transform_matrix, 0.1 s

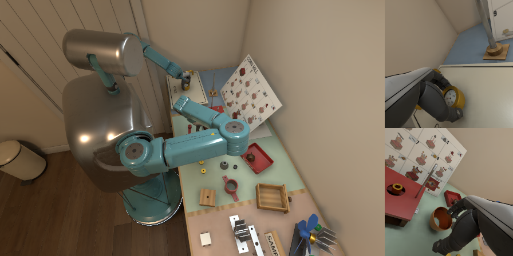R 400 -114 908, 0 0 -100, 77 -64 0, 72, tips 15 3 124, 21 90 125, 4 90 126. L 501 338 832, 0 0 -100, -78 -62 0, 51, tips 16 -13 124, 21 -79 125, 4 -79 125. Base. Camera 121 -550 1666, 25 53 -81, 89 -46 -4
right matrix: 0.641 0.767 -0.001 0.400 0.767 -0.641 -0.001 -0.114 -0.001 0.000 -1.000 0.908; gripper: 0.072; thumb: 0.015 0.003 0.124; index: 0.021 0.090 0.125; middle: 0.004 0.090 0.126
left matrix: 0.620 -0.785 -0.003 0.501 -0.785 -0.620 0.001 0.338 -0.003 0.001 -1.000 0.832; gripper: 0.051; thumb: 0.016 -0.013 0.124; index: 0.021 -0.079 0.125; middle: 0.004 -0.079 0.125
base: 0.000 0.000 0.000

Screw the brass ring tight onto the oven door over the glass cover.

left matrix: 0.188 -0.982 -0.002 0.499 -0.982 -0.188 0.002 0.338 -0.003 0.001 -1.000 0.832; gripper: 0.036; thumb: 0.016 -0.028 0.123; index: 0.021 -0.067 0.124; middle: 0.004 -0.072 0.124
